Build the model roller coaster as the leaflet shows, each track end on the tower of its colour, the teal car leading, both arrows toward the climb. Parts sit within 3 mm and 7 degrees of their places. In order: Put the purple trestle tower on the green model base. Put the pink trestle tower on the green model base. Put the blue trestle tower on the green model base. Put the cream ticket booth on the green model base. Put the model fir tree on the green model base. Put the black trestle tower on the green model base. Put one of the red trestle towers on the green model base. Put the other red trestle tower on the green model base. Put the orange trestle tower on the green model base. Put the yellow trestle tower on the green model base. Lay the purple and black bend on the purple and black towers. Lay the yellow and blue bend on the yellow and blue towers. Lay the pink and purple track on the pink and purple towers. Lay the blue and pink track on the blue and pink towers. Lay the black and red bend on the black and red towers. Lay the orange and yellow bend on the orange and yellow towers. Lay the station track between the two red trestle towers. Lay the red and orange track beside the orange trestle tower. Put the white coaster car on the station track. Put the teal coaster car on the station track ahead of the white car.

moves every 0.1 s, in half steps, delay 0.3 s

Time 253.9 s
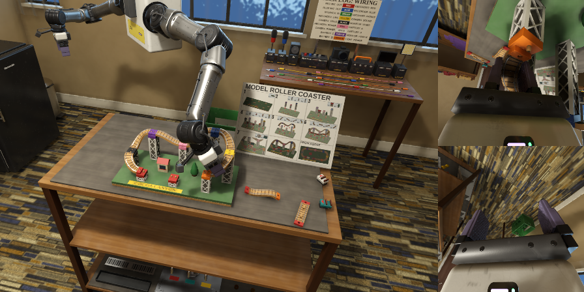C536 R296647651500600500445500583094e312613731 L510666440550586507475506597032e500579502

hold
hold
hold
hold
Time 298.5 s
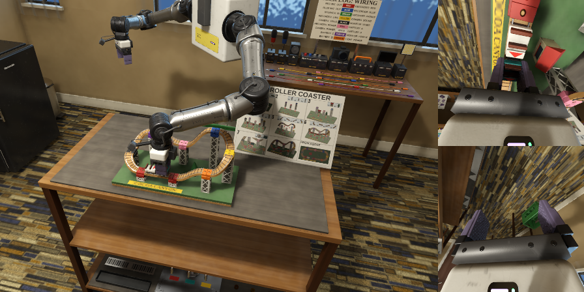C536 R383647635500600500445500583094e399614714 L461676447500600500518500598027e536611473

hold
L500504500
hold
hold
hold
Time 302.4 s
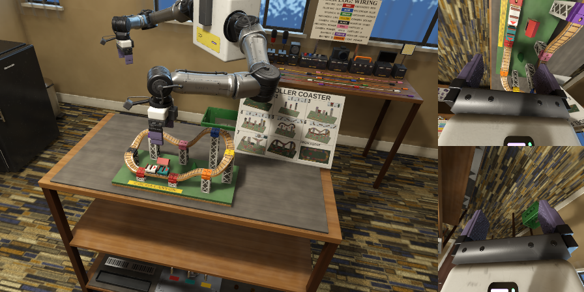C536 R387647635500600500445500583094e403613714 L465637447500600500518500598094e543597470

B468530499
B465534500
B461538500
B458541499
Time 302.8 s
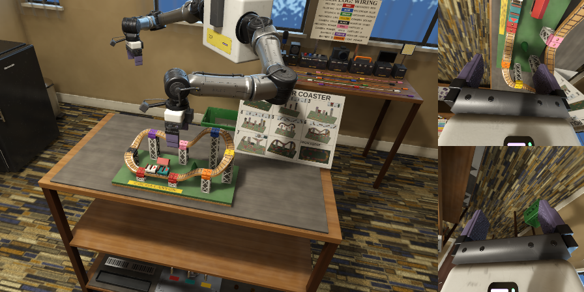C536 R405647632500600500445500584094e419613711 L482637444500600500518500598094e558597467

B455544499
B452547499
B449549499
B447550499
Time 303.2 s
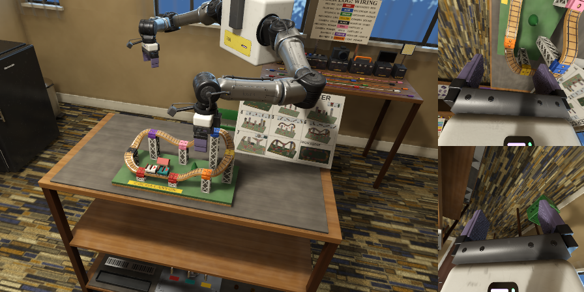C536 R426647628500600500445500584094e442613707 L503637439500600500518500598094e581597462

B446551499
B446553499
B445554499
B444553499
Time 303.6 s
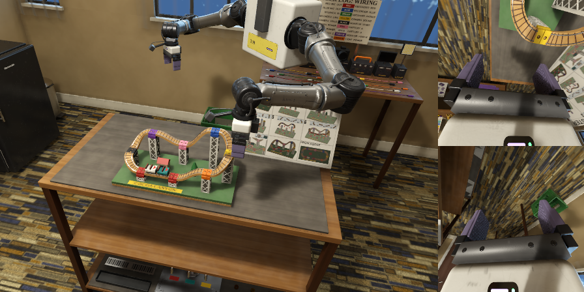C536 R455647623500600500445500584094e472613702 L532637434500600500519500598094e610597456

B445553499
B446552499
B446551499
B447550499
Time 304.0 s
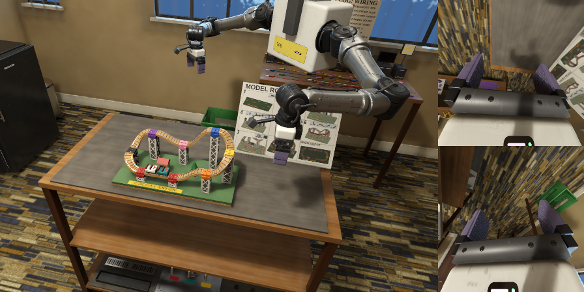C536 R487647617500600500446500584094e504613696 L563637428500600500519500598094e641597450

B450548499
B453545500
B455543500
B458540499
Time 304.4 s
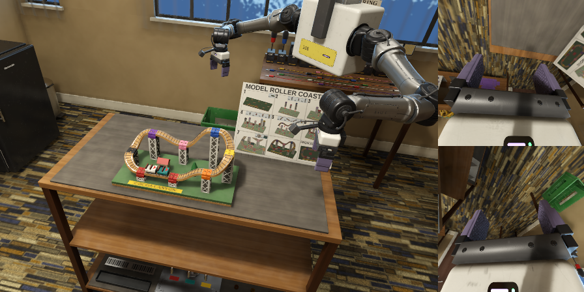C536 R517648611500600500446500584094e533613690 L592637423500600500519500598094e670597444

B462536499
B465533499
B469529500
R500500500 B473525500
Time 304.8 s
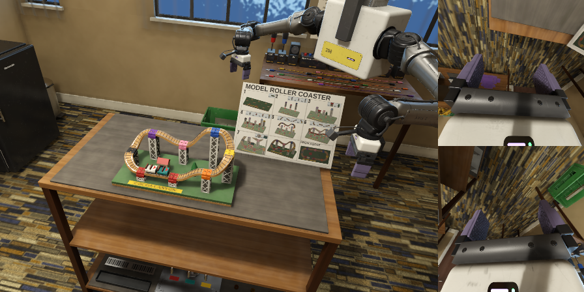C536 R540648607500600500446500584094e557613686 L616637418500600500519500598094e694597440

B478521500
B483517499
B488512499
B492507500
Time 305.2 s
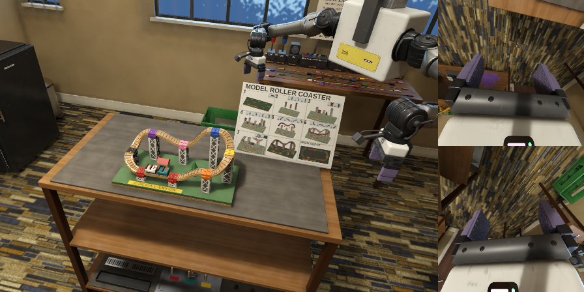C536 R556648604500600500446500584094e573613683 L631637415500600500519500598094e709597437

hold
hold
hold
hold
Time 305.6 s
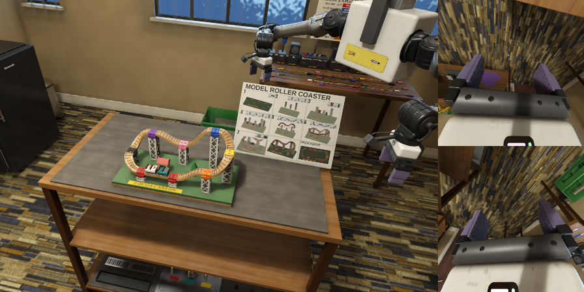C536 R561648603500600500446500584094e578613682 L636637414500600500520500598094e714597436

hold
hold
hold
R502496491497502500500
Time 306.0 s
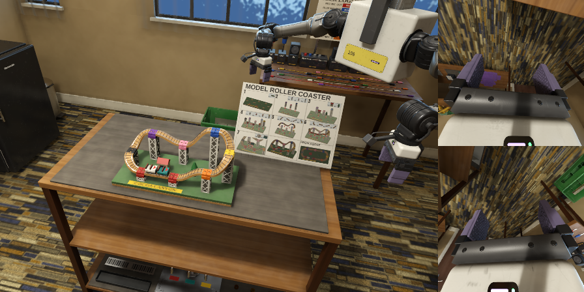C536 R560648603500600500446500584094e578613682 L635637414500600500520500598094e714597436

R508492478496506502460
R516484456490514502460
R523476433486522501460
R531468411480528502500e471528436
R538464398479532500460e464522422
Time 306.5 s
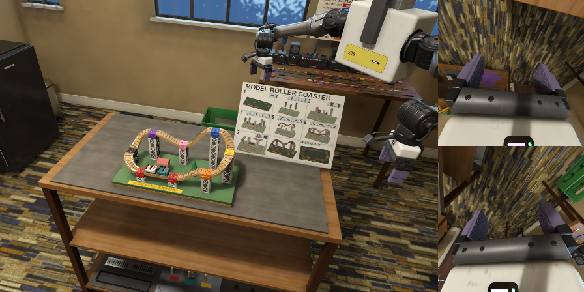C536 R561646600499600498449501586094e577616679 L635637414500600500520500598094e714597436

R540460395477534499463e462512415
R539460393477534499500e463508411
R539460393476534498500e471516404
R539460393474534496500e474510401
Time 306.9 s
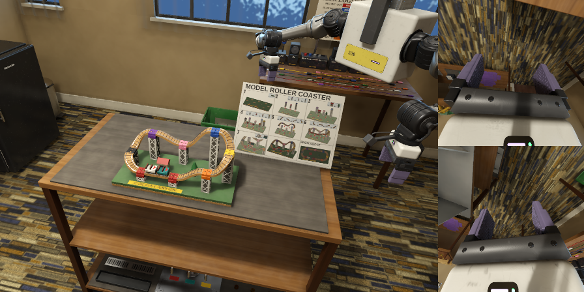C536 R568640582497599485468513594064e570620664 L635637414500600500520500598094e714597436

R540460392474534493500e475502403
R539460396474532493500e484504399
R538460401475530492500e492512398
R533466410478526492500
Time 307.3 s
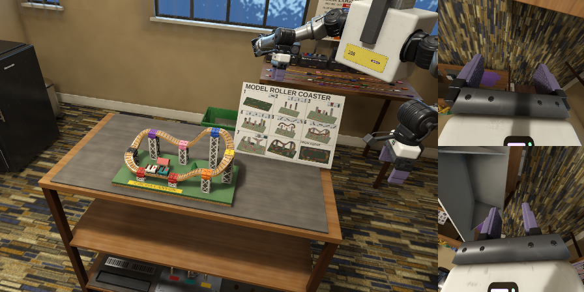C536 R576631560493595469492530595041e564622644 L635637414500600500520500598094e714597436

R526472427482522493500
R520480449485516495500
R511488472491508498500
R505494485496504499500
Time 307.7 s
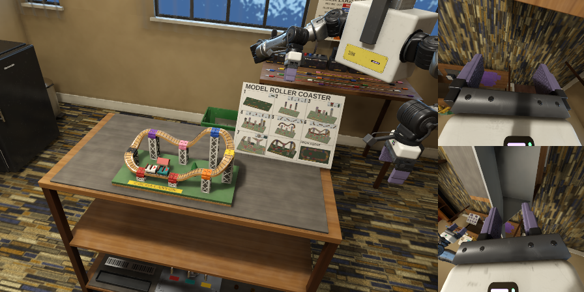C536 R584624540490589456513545589041e563624624 L635637414500600500520500598094e714597436

hold
hold
hold
hold
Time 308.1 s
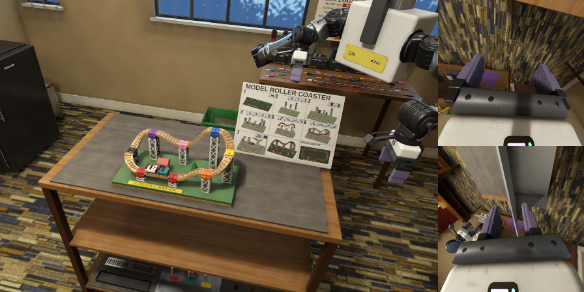C536 R586621534489587452519549585041e564625620 L635637414500600500520500598094e714597436

hold
R498514493
R497530485
R497542479
R495544475500500500494
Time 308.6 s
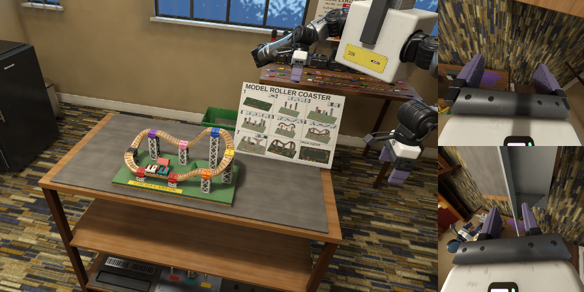C536 R586621534489587452519549585041e564625620 L635637414500600500520500598094e714597436

R494544476
R495538478500500500484
R497530485
R498520490
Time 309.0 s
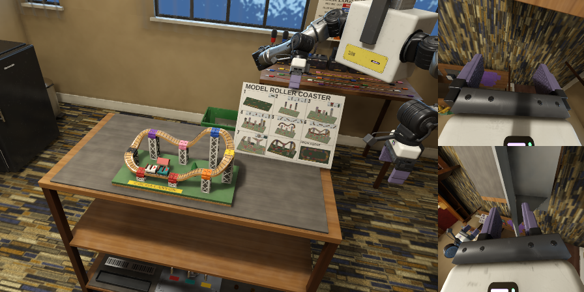C536 R585630530489587452519549585041e567630619 L635637414500600500520500598094e714597436

R498510496
hold
hold
R500500500500500500492
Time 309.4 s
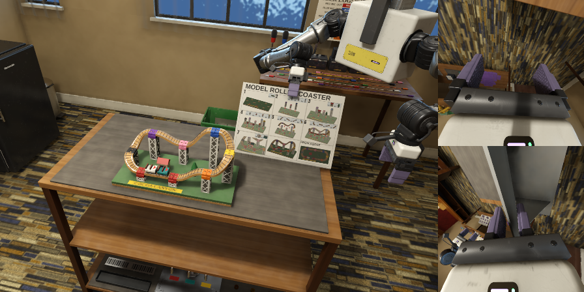C536 R584636527489587452519549585025e568632619 L635637414500600500520500598094e714597436

hold
hold
hold
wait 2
R500500500500500500484
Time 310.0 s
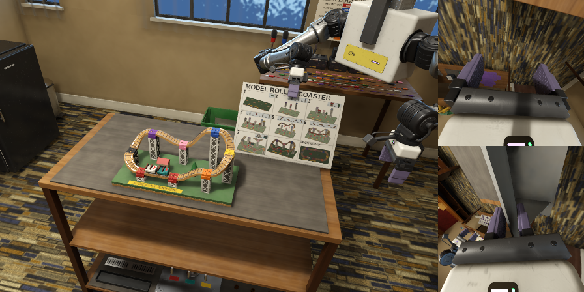C536 R584636526489587452519549585017e568632619 L635637414500600500520500598094e714597436

hold
hold
hold
hold
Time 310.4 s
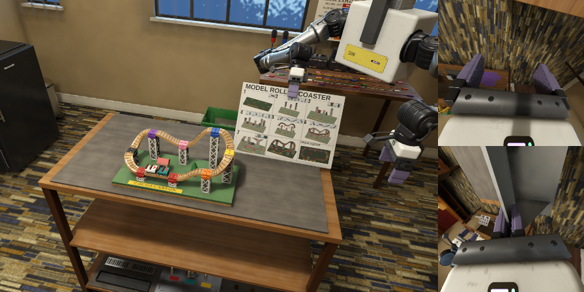C536 R584635526489587452519549585003e568632619 L635637414500600500520500598094e714597436

hold
R500498500
R500496500
R496496499
R490496499
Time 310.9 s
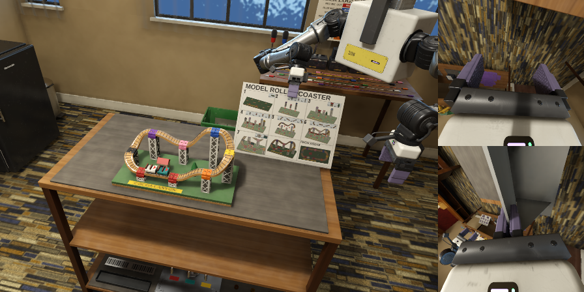C536 R584636526489587451519550585003e568632619 L635637414500600500520500598094e714597436

R480498499
R471498497500498500500
R464498496
R460498495
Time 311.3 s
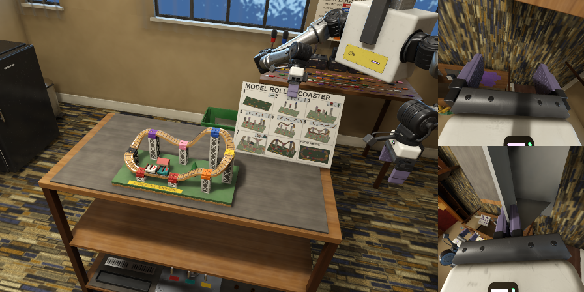C536 R583635526489587452519549585003e568631619 L635637414500600500520500598094e714597436

R457498495
R457498495498498499500
R461498496
R469498497
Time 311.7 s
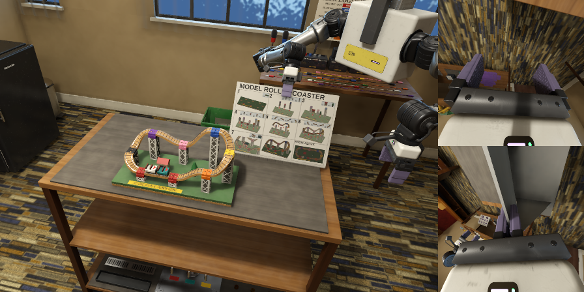C536 R576635525490587452518549586003e567629620 L635637414500600500520500598094e714597436

R477500496
R484500497
R493502499500500500500
hold
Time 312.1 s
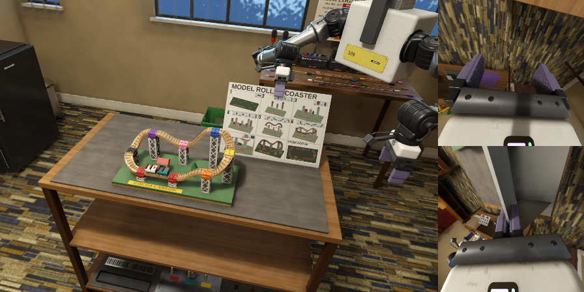C536 R568635524491587452517549586003e566628621 L635637414500600500520500598094e714597436

R500504500
hold
hold
R500502500
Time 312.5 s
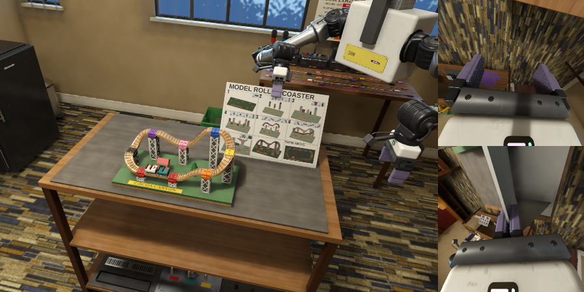C536 R567635524490587452517549586003e566628621 L635637414500600500520500598094e714597436

Re497494503
hold
hold
hold
R498502499501500498523
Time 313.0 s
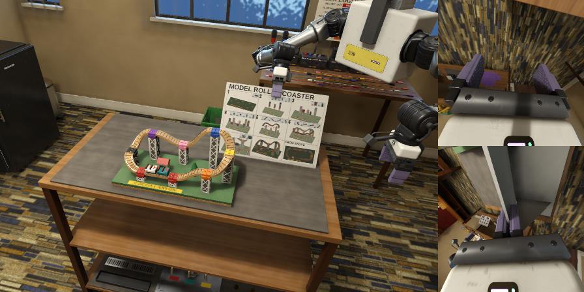C536 R567635524490587452517549585003e565627622 L635637414500600500520500598094e714597436

hold
hold
hold
hold
hold
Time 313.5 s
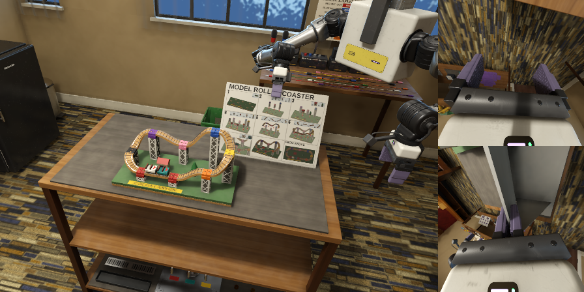C536 R567636524490587452517549586014e565627621 L635637414500600500520500598094e714597436

R502494501500500500514
R503486508
R504472517500500500525
R503458524
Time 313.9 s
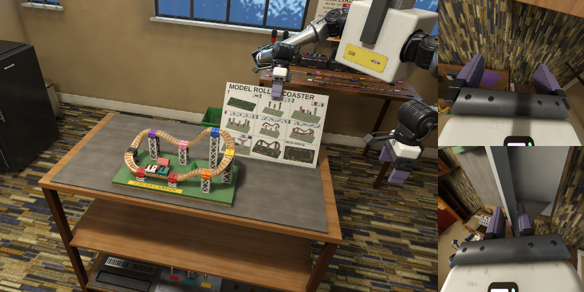C536 R567636524491587452517549586030e565627621 L635637414500600500520500598094e714597436

R505448528500500500540
R507444529500500500536
R505446531
R505450528
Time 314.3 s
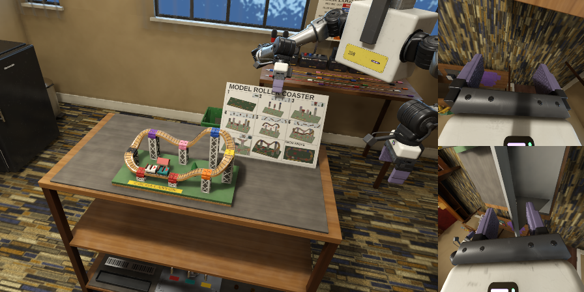C536 R568629528491587452517549586062e564624623 L635637414500600500520500598094e714597436

R505460522
R503472515
R502482510
hold
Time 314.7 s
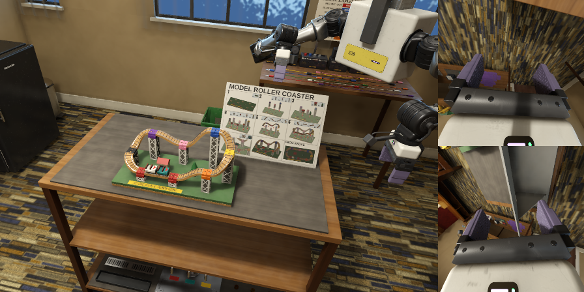C536 R569618534490587452517549586094e561620625 L635637414500600500520500598094e714597436

hold
hold
hold
hold
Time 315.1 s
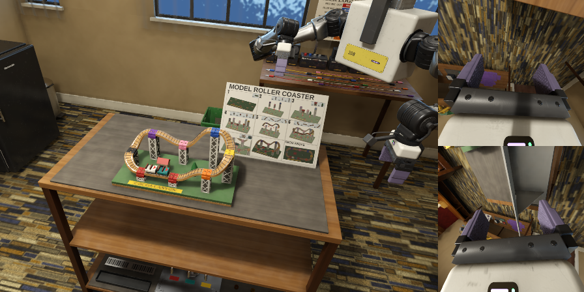C536 R569615536490587452517549586094e561618626 L635637414500600500520500598094e714597436

hold
hold
hold
hold
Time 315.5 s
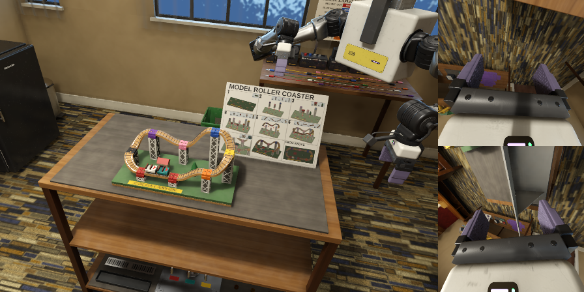C536 R569615536491587452517549586094e561618626 L635637414500600500520500598094e714597436

hold
hold
hold
hold
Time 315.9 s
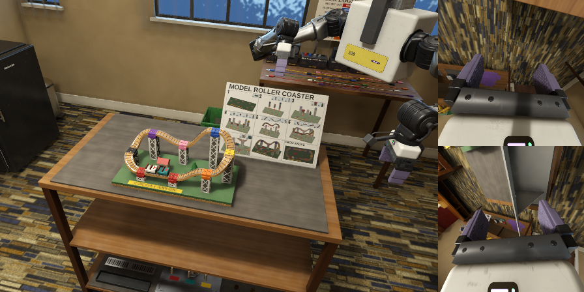C536 R569615536491587452517549586094e561618626 L635637414500600500520500598094e714597436

done
